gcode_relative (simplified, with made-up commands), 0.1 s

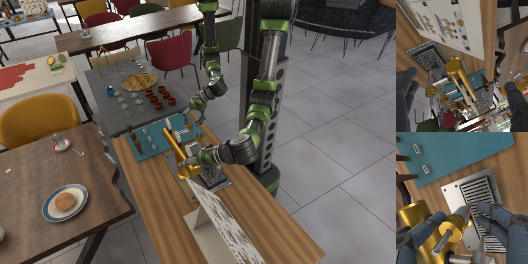R 395 10 196, 34 -15 -93, -86 36 -37, 45, tips 0 -34 146, 12 29 146, -12 29 147. L 584 359 293, 7 -54 -84, 83 -44 35, 126, tips 0 75 146, 12 -74 147, -12 -74 147. Base. Camera 893 893 1003, -39 -65 -66, -82 57 -8

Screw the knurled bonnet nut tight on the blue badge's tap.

T1 G91 G1 X-7.4 Y4.8 Z-0.2 A-0.1 B0.0 C1.4 S42.0
T2 G91 G1 X-0.1 Y-0.5 Z0.2
